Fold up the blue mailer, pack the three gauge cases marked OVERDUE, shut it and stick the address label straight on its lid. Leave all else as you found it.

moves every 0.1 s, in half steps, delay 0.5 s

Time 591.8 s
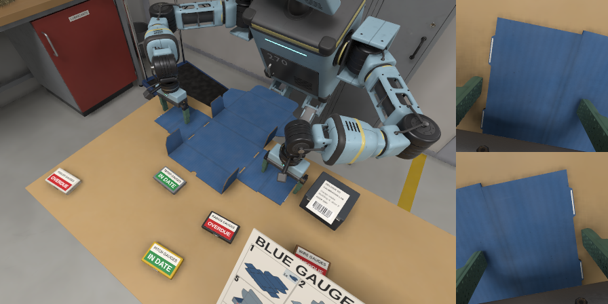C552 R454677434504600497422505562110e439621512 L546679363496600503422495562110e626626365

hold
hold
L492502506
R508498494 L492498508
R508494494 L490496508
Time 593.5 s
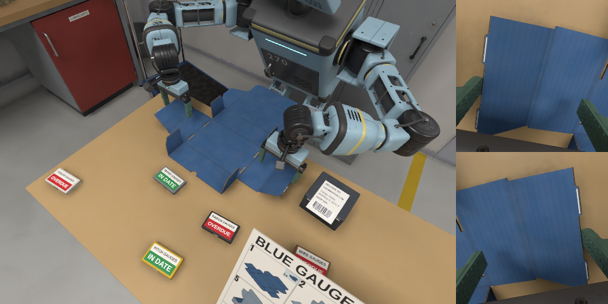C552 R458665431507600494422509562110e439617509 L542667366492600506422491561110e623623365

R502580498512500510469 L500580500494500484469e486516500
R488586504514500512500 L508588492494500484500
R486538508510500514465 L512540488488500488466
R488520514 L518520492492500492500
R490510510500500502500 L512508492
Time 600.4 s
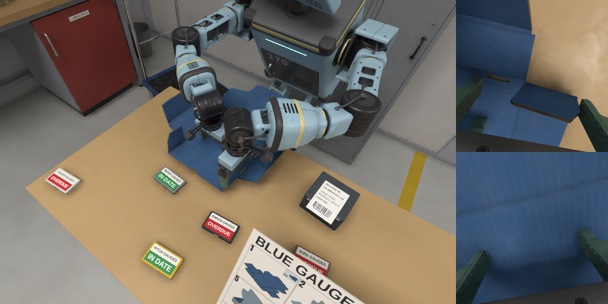C552 R495677396509599510422501562104e467621464 L511668363504600505438507422110e585613372

L536484546514500490500
L538490548514500490500
L540500548510500492500e526496492
L538510544508500494500
L530516536
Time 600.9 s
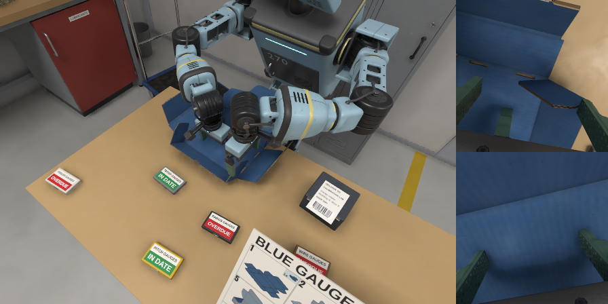C552 R495677396509599510422501562104e467621464 L517659370507599510438512422110e590610371

L522522526
L512516512
L504508502
L500492498
L498476496502502498500
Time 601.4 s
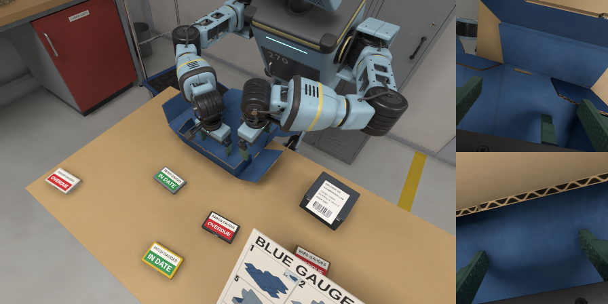C552 R495677396509599510422501562104e467620464 L527656383513598517439522424110e597609369

L496460494488500510500
L498456500472500522500
L510472514460500530500e550464496
L518496528458500532500e554472496
L518506526468500526500
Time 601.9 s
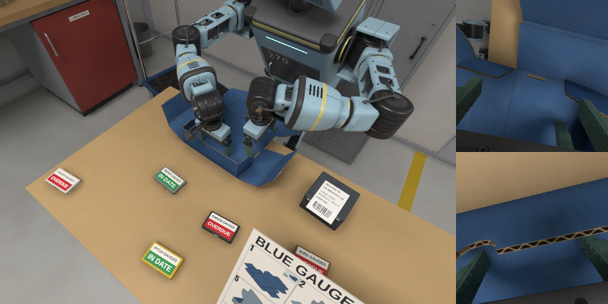C552 R495677396509599510422501562104e467620464 L531657387514597518439522424110e600610368

L510504518478500518500
L504506506490500510500
L500504498
hold
hold
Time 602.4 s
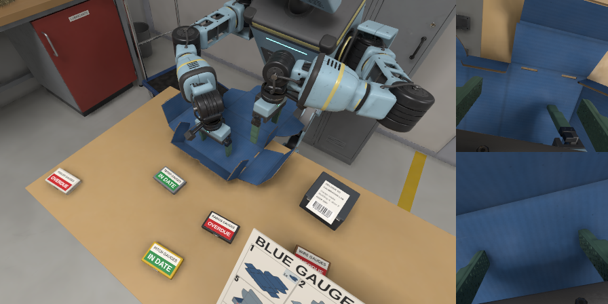C552 R495677396509599510422501562104e467621463 L533650390494599491438489422110e608603367

hold
hold
L496506492500500498500
hold
hold
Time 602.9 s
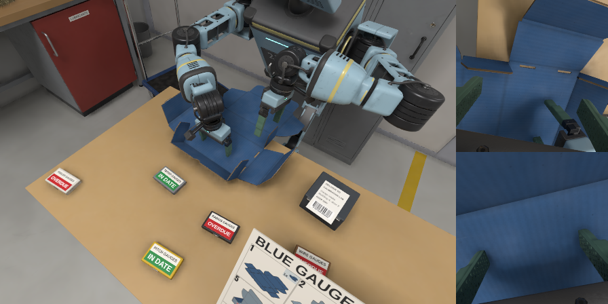C552 R495677396509599510422501562104e467621464 L535650393484597481440475424110e612602367

hold
R500536502506500504500 L508510508
R502536504506496504500 L520518522
R502536506 L528534532
L528550534
L518566522
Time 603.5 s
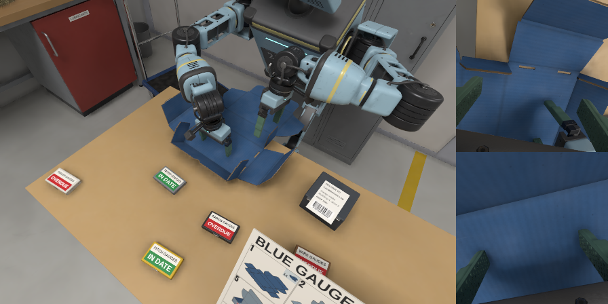C552 R495677396509599510422501562104e467621464 L535650393485597481440476424110e611602367

L504570502e500528496
L492550488e498518498
L486522480500498500500e498512498
L484496478e498498500
L480482472
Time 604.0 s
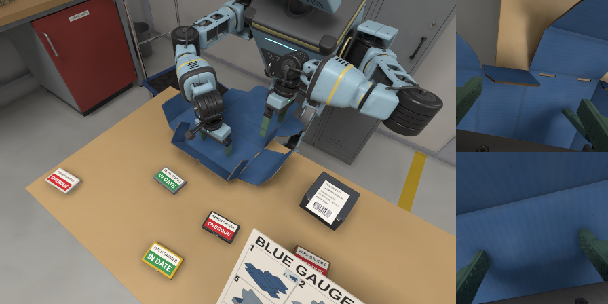C552 R495677396508599509421501562104e466620464 L541658400485597481440476424110e613605366

R504536506508496502500 L474474464498500502500
L472476460
L468476456
L466478452
L462482446
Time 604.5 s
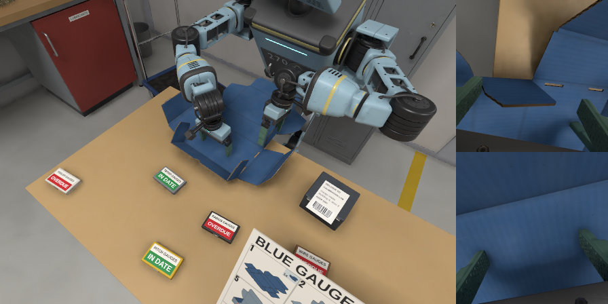C552 R495677396508599509422501562104e466621464 L539665398486597482440477423110e612609366

L460488444498500502500
L458496442500500500500
L460500444500500500500
L474502462
L488504482
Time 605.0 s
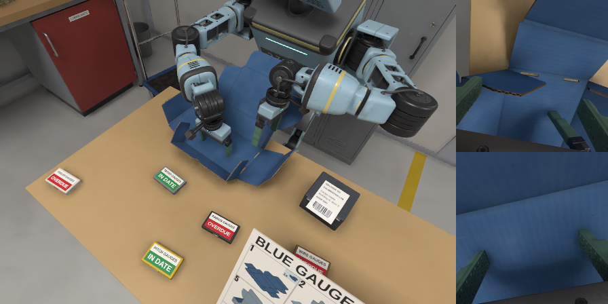C552 R495677396507599509422501562103e466620464 L533658390486598483439478424110e611606366

hold
hold
L490508484496500504500
L484512472494500506500e498498500
L480518468496500502500
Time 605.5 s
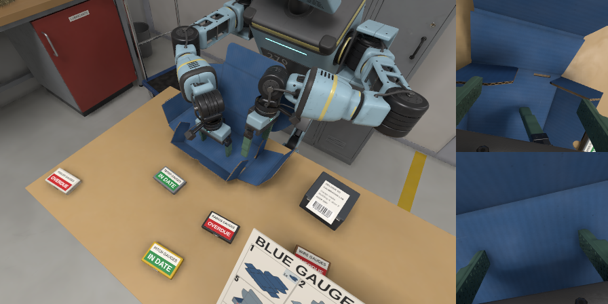C552 R495677396508599509422501562103e466620464 L525656380487598484439480423110e606607367

L482522472500500498500
L486522478508500494500
L490524486510500492500
L498520496
L508518512498500502484
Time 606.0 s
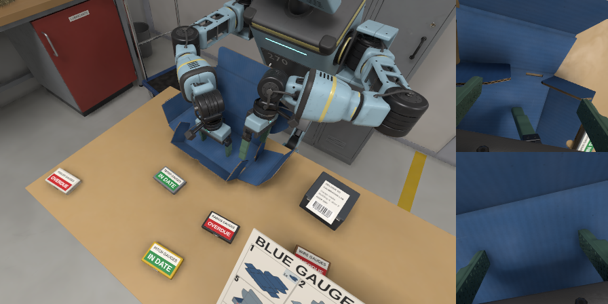C552 R495677396508599509422501562103e466620464 L523657376485597482440477424110e606607367

L512522520502500500500
L514526522506500496467
L512528522512500490500
L512530520520500484472
L512534522540500470500
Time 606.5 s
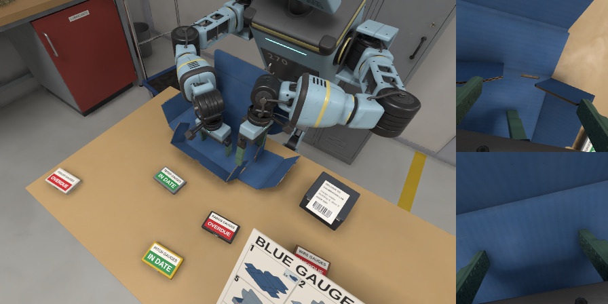C552 R495677396508599509422501562103e466621464 L521659374490599487439483423108e602608367

R502532506508496502500 L510534518550500462476
R502512504504498500500 L504534508528500480500e474518504
R500486502502500500460e498486502 L496528498496500504500e506502498
R496452504506500498460e500470504 L498530496488500508500
R488424508510500494460e502460500 L500534498494500504492
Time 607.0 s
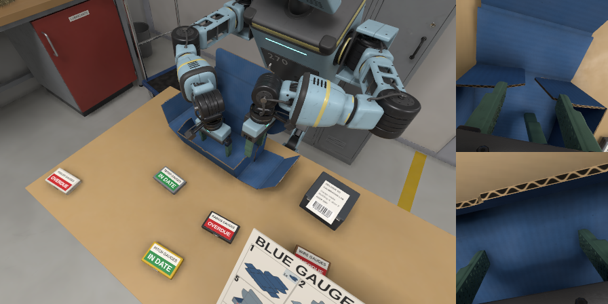C552 R495677396507599509422501562103e466621464 L525661380497600496438495422051e603609367

R486420512516500488460e506468494 L500540498
R486416512520500484460e512466492 L498542494
R490418510522500484460e522464486 L498546494
R492418510524500484460e530456484 L498550494
R500420516524500482470e528454484
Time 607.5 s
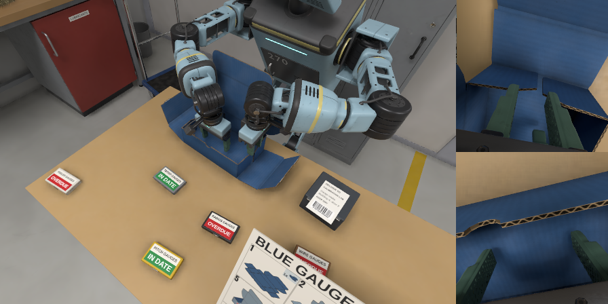C552 R494670397508599510422500562081e466617464 L525662382506600508438510422027e599610368

R510422520522500484500e528450490 Le506518498
R532438526522500484500e520458496
R550454532520500486500e510464500
R546470526512500492500e498472510 L496550494
R532484516e496478508
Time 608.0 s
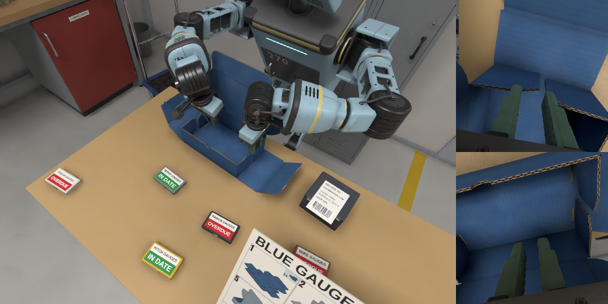C552 R492647401522593528422500562009e470608462 L526663382507599509438511422025e599610368

R514496506502500498500e496488506
hold
hold
hold
hold
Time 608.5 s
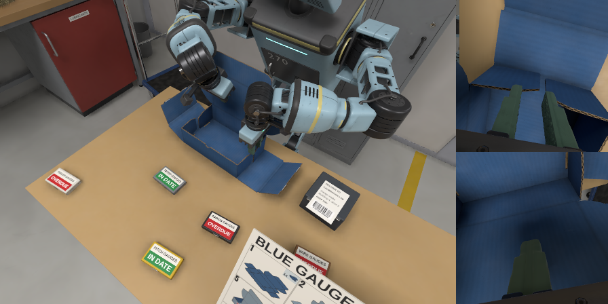C552 R503633410532585541421500562000e473597462 L526663382507599509438511422025e599610368

hold
R496504492
R494506490
R494506488
hold
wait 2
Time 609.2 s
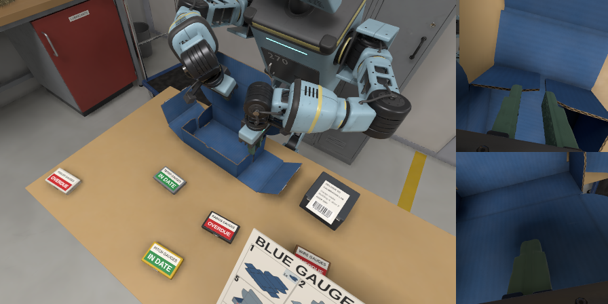C552 R504632410532585541421500562000e473595462 L526663382507599509438511422025e598610368

R500504502
R506504508
R516500520498500502500
R526498530492500506500
R528500534478500516500e462464548
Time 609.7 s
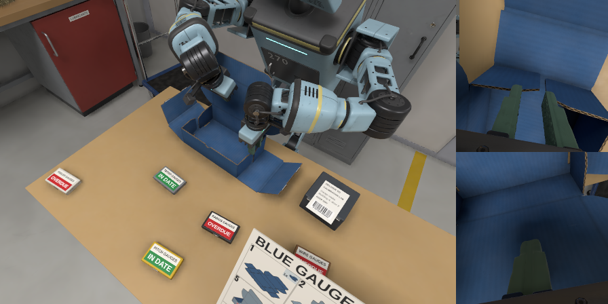C552 R504633410532585542421500562000e474596462 L526663382507599509438511422025e598610368

R526504534466500524500e466450554
R526508536458500532500e474444556
R530516538454498536500e480446556
R534524542458498532500e492448546
R536534544476500518500
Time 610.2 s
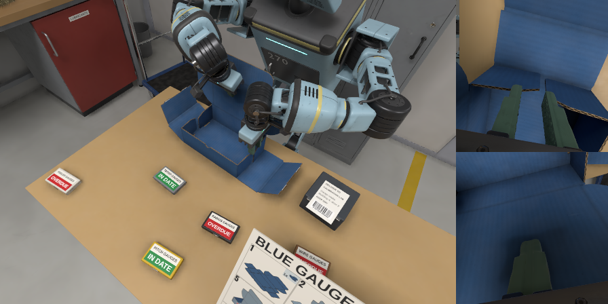C552 R509632416529588537422500562000e469594466 L526663382507599509438512422025e598610368

R534544542
R528552536
R522552530502498498500e498512494
R516548522e500508494
R504536510
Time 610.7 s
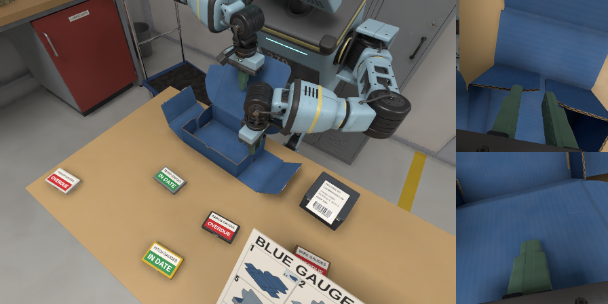C552 R517636427500600501422500562000e463580480 L526663382507599509438511422025e598610368

R476508486
R442478460
R409454439e480502526
R387450435498500504500e480498530
R370460449490500512500e472498544
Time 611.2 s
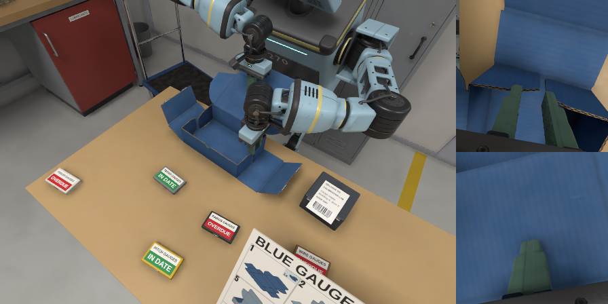C552 R524648436500600499421500562000e462580481 L526663382507599509438511422025e598610368

R356478471484500518540e464500560
R348496495480500520540e455510578
R348510511480498520538e451520590
R352518519480498520500e455526594
R352518521480500520500e461530594
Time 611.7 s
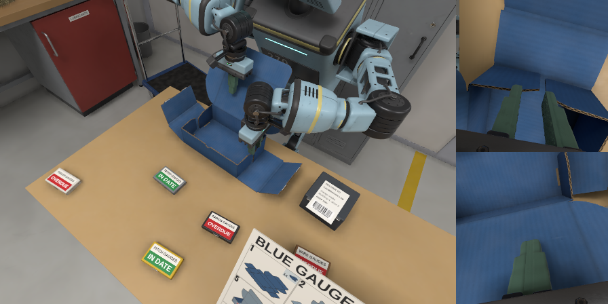C552 R505639425498600498421500562000e458582485 L526663382507599509438511422025e598610368

R352518521480500520500e467536592
R364518519484500518500e477534578
R392516515490500512500
R428510509496500506500
R466506500
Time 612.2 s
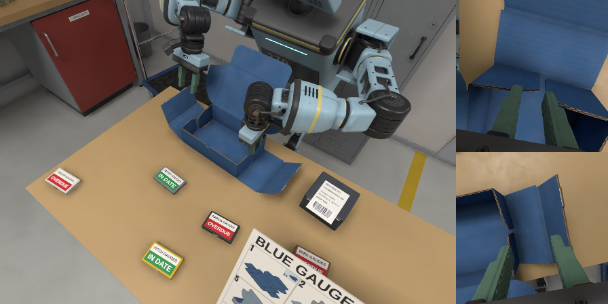C552 R466639427481596480421497562044e447586506 L526663382507599509438511422025e598610368

R488504496
R498504494500500500500
hold
R502518490
R518556478
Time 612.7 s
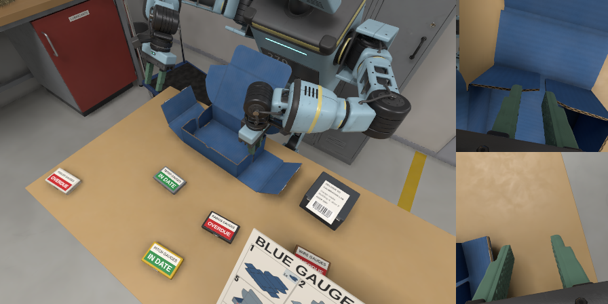C552 R438641433470591470422495562044e441594524 L526663382507599509438511422025e598610368

R530582470500500500516
R526562472e500510470
R522524476500500500519
R534496468
R546486458
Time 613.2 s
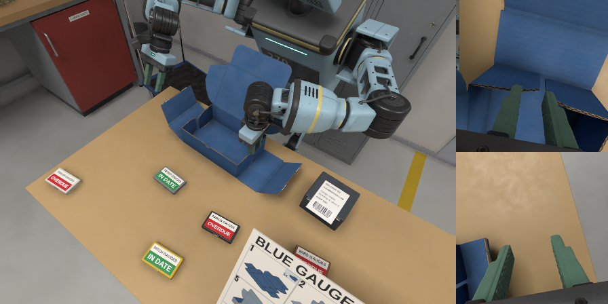C552 R439644432470590469422495562044e441594524 L526663382507599509438511422025e598610368

R548480454
R546480454
R546486456e520482448
R548492454e524480446
R550500452e524486446
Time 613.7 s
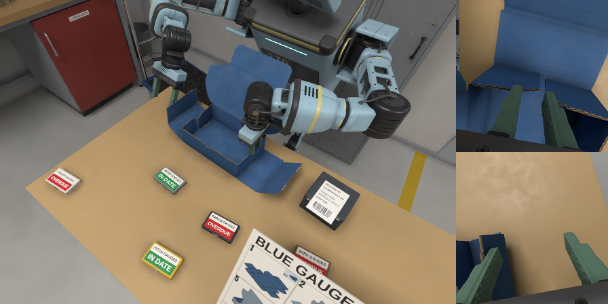C552 R448652425469590469422495562072e441596516 L526663382507599509438511422025e598610368

R550508452e524494446
R548520454e524504444
R540534462e520510452
R528548472e514514464
R516556482
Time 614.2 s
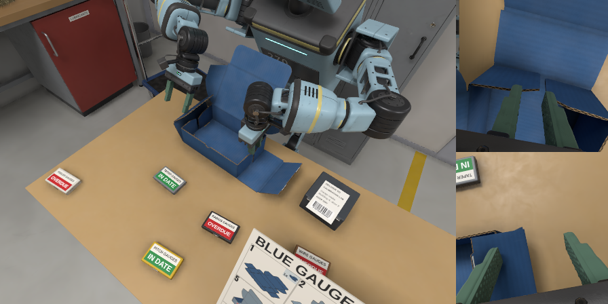C552 R461647414469590470422494562072e446591502 L525663382507599509438511422025e598610368

R504558490
R496556496
R488554502
R484556506
R478548510
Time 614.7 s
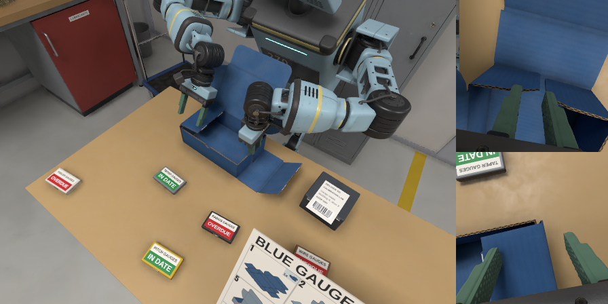C552 R473655405469590470422494562072e452592488 L525663382507599509438511422025e598610368

R482538508502500500460
R496528496502500500460
R508524488504500500460
R504524490502500500473
R492524498
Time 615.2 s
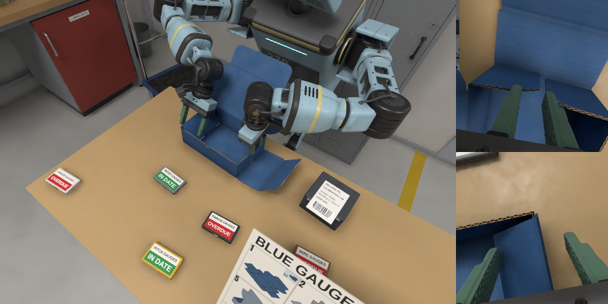C552 R472667406470590469422495562073e450599487 L525663382507599509438512422025e598610368

R486520504
R482518506504500502476
R480516508e498494506
R480514508e498494506
hold
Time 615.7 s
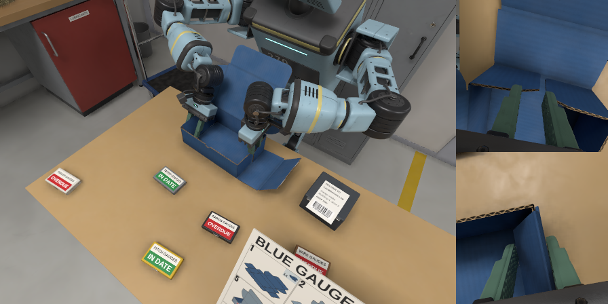C552 R472672406470590468422496562033e450602486 L525663382507599509438511422025e598610368

hold
hold
hold
hold
hold
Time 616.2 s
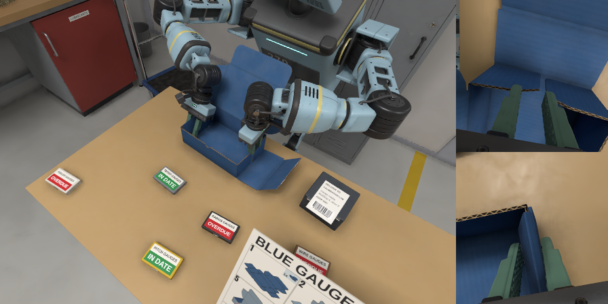C552 R471672406472590468421497562022e449602487 L525663382507599510438512422025e598610368

hold
R486518502 L498520494498500502500
R486524502 L498486494500500500500
R488532502 L498448492496506502500
R488540502 L498416488492518504521
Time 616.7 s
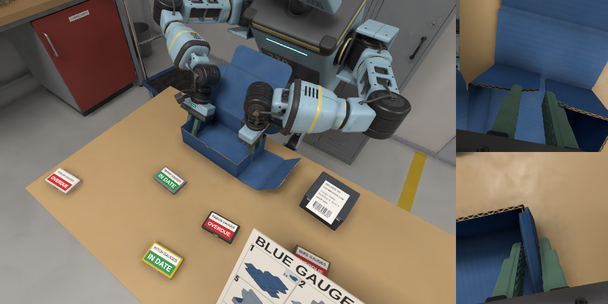C552 R471673407472591468421498562018e449602488 L525663382507599509438512422025e598610368

R490546500 L512414474484548502500
R490550500 L524426454476576500500e522452504
R492552498 L537456434470588500500e548468496
R492554498500496506510 L549484420470592498500e570490489
R490552496 L553504414470592498500e584508487
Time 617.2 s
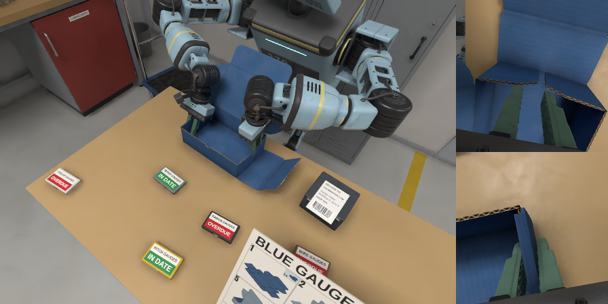C552 R470673407472591469422497562013e449602488 L526655382507599508435511424025e598608368

R490552496 L553510416472592498500e596512491
L551510418472592498500e606516497
R486550496 L549510420472588500500
R486548496494502512491 L537508436476570500500
L524506456482550498500
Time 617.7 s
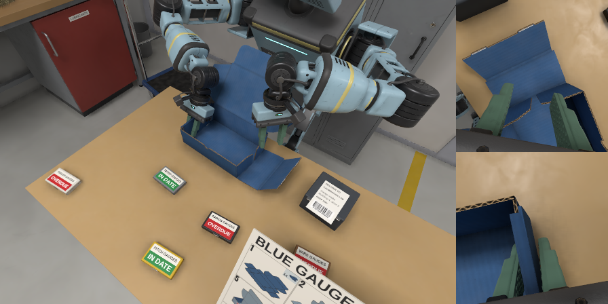C552 R471675408474592471422497562022e449603488 L535642367502598481401499485044e608600368

L508504476492526498500
R484548494492502514497 L500504490
L496504496500502500500
hold
R486548494
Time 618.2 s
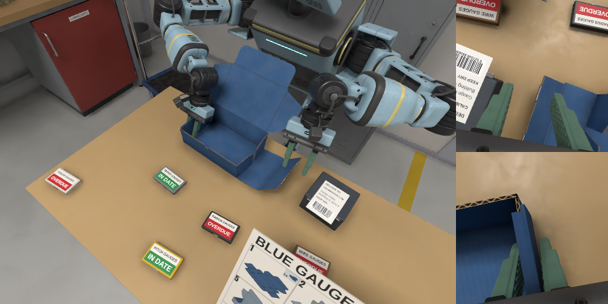C552 R471675408476593473421497561015e449604488 L548643348480591464417504556044e634605367

hold
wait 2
R486532494490502512504
R486518494
R482504498
R478494500492502512500
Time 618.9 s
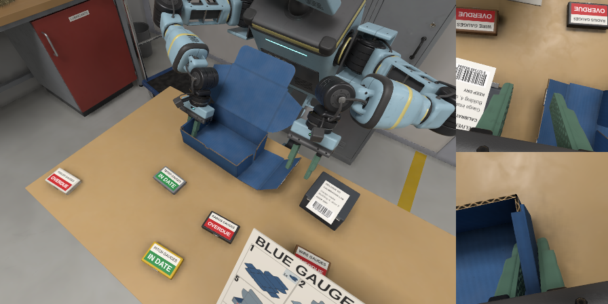C552 R471675408475593473421497561014e449604487 L549643347477590463422505562044e638606368

R480502502 L498502498
R488512500
R494524502
R494532502
R494538502e500508496
R492542502e500510496
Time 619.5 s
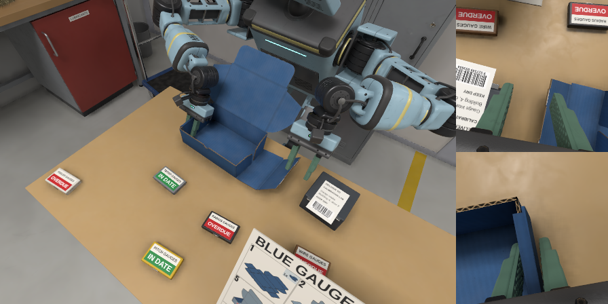C552 R469674408473592472421495562019e448603488 L549644346477590464422505562044e638606368

R492544502e498520496
R492546502
R490546502
R490548500
R488548500
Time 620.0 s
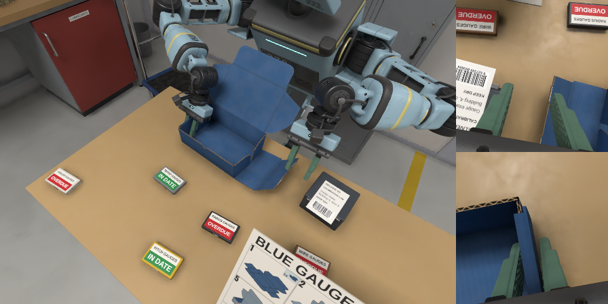C552 R469674408472592471422496562019e448603488 L549643346477590464422505562044e638606368

R488548500
hold
hold
R486550500
R486552500
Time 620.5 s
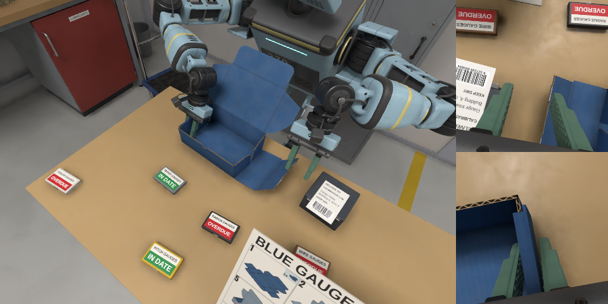C552 R469675408475593473421496562018e448603488 L549643346477590464422505562044e638606368

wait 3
R486536498490502514500
R484522498490506514496
R486506496
R486496496490504514483
R488494496
R490498496
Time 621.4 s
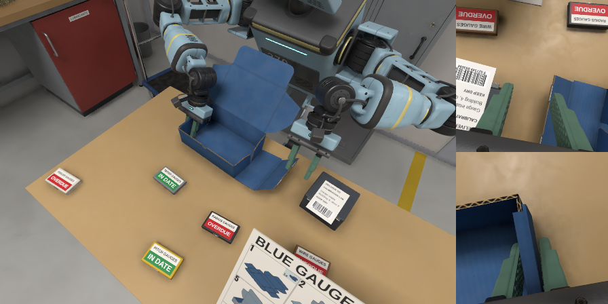C552 R470675408476593474421497562018e448603488 L549643346477590463422505562044e638606368

hold
hold
hold
R492510500500502510504
R492516500
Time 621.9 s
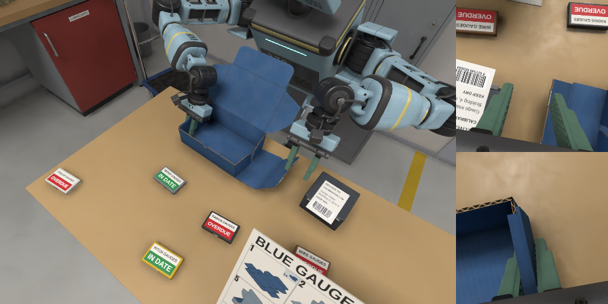C552 R469674408473592471422497563010e448603489 L549644346477590464422505562044e638606368

R492524500
R492532502
R492536502
R492538504
R492544506
R490546506
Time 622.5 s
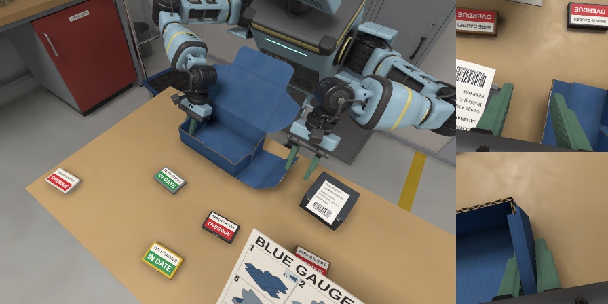C552 R469674407474592471422498563010e448603489 L549643346477590464422505562044e638606368

R490548506
R490550508
hold
hold
hold
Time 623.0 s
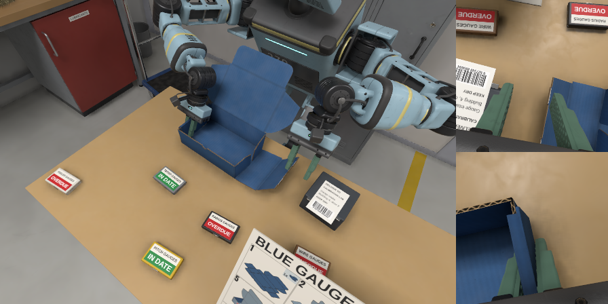C552 R469675407474592471422498563010e448604489 L549643346477590464422505562044e638606368

hold
hold
hold
hold
hold
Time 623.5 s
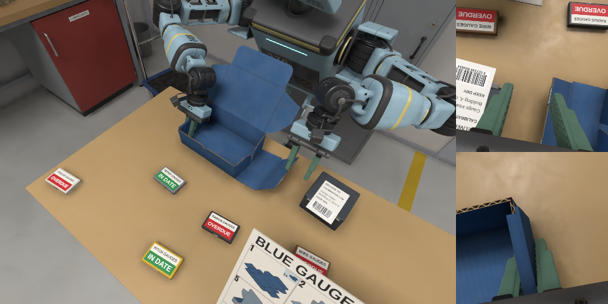C552 R469675407474592471423498563010e448604489 L549644346477590464422505562044e638606368

hold
hold
hold
hold
hold
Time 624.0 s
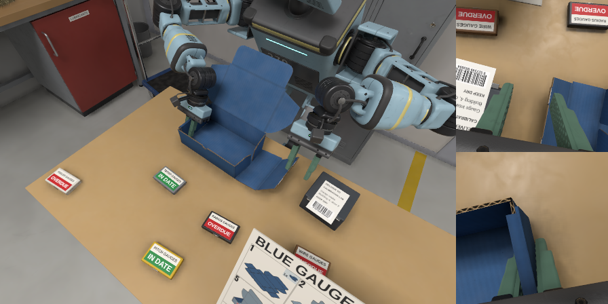C552 R469675407474592471423498563010e448604489 L549643346477590464422505562044e638606368

R488548508498500514509e502512488
R488548510500500516500
R486550510502502518500
R484550510498502518506
hold
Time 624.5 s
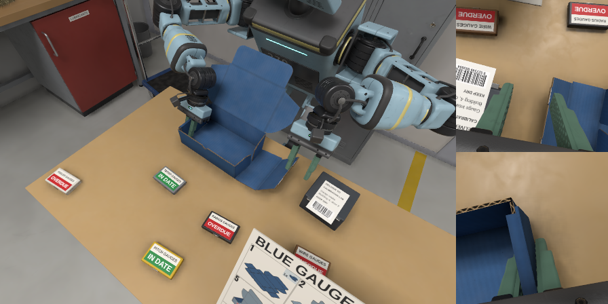C552 R469675407474592472423498563010e448604489 L549643346477590464422505562044e638606368

hold
hold
hold
hold
R490536500 L502528482500500500476
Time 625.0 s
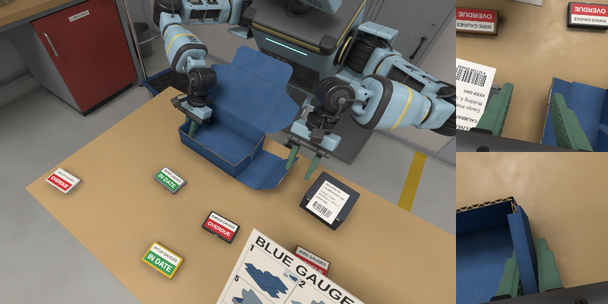C552 R469675407473593474422495562012e449603487 L549643346477590464422505562044e638606368

R492526494 L506556470500500500465
R494522494496504516500 L502576478
L494582496
L490584504
L490580504
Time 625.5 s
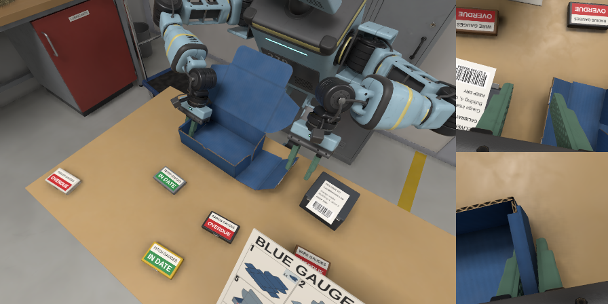C552 R469675407473593474422495562012e449603488 L549643346477590464422505562044e638606368

L484556508e486512496
L476522516500502500507
L462478526
L452450534502500500522
L448440536
